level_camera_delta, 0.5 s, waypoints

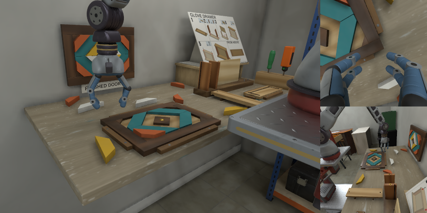R -152 224 637, 0 100 -1, -96 0 -28, 60, tips 18 -38 147, 18 38 147, -18 39 147, -18 -38 146. Camera 287, 1 34 94, 100 -4 0

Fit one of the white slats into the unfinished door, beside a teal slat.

R419504578501586500501t500500499i500500500m500500500r500500500
